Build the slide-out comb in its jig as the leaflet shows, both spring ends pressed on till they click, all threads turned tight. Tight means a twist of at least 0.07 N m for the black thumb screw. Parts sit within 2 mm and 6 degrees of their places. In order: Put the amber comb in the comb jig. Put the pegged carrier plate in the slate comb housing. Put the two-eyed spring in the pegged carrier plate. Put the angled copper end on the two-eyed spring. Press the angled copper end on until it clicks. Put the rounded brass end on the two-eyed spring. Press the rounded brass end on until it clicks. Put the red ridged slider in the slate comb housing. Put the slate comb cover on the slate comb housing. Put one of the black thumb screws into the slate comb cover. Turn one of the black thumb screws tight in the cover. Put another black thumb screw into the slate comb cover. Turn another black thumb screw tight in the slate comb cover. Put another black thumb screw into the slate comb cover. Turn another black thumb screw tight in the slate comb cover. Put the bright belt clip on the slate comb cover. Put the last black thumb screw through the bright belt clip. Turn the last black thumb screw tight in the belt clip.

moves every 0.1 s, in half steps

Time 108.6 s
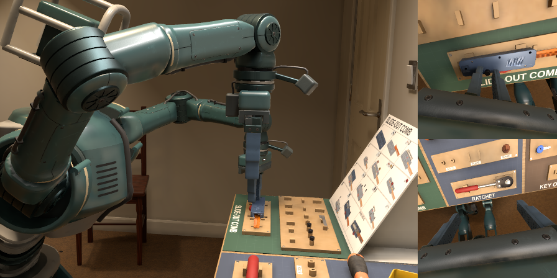C510 R519548451500600500492500400110e463507402 L534601575500600500449500414018e480544628

hold
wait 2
L504480493500494500500
L513464483500484500500e511478488
L529466460500446498500e535470467
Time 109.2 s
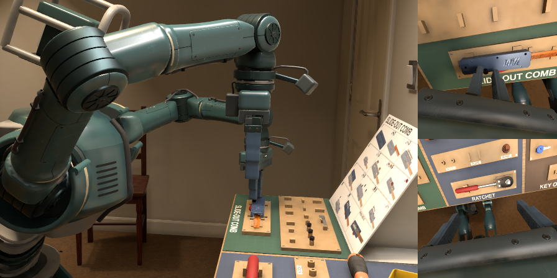C510 R519548451500600500492500400110e463507402 L535597573500600500454500411018e481542627

L544482439500406500500e554470449
L553492427500384500500e563474437
L554498425500380500500e562478431
L554500425500380498500e557482430
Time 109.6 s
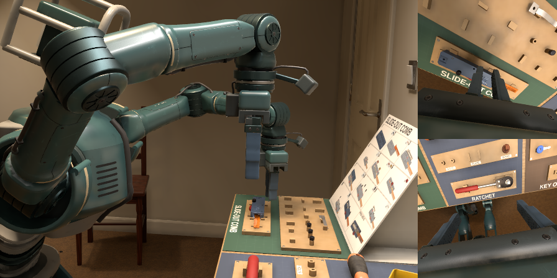C510 R519548451500600500492500400110e463507402 L544594561500600500516500401018e493537615

L554500423500380498500e554484423
L554500425500380500500e549486419
L553502427498380500500e543488418
L553506429499382498500e539494417
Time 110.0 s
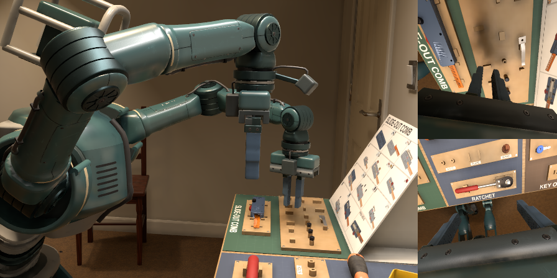C510 R519548451500600500492500400110e463507402 L555595545500600500585500448018e503534598

L548512431500390498500e535500418
L530522454500424498500
L515528479500460498500
L505518497
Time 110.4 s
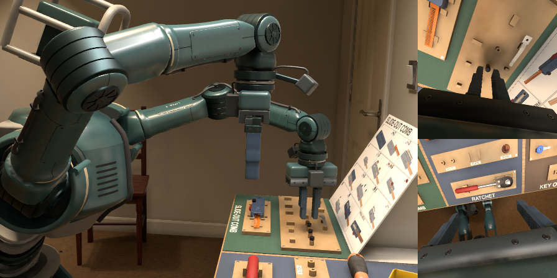C510 R519548450500600500492500400110e463507402 L563599532500600500599500513018e509535586

hold
hold
L500500500
L500502500
L500508500
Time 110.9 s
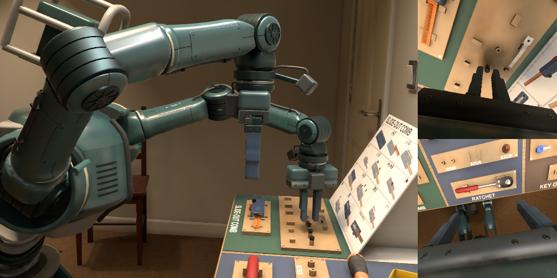C510 R519548451500600500492500400110e463507402 L563600532501600500599499514018e509535585

L500512500
L500514500
L500512500
hold
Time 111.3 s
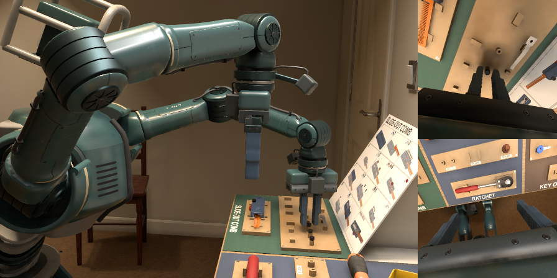C510 R519548451500600500492500400110e463507402 L563602532501600500599499514018e509536586

L500504500
hold
hold
hold
L500500500500500500482
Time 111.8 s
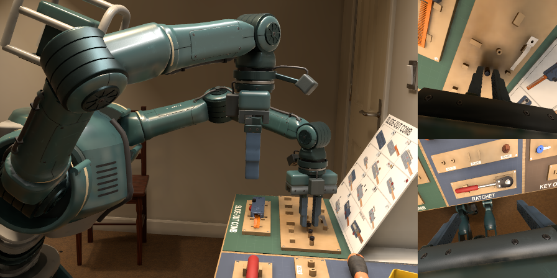C510 R519548451500600500492500400110e463507402 L563603532501600500599499514018e509537586

hold
hold
hold
hold
hold
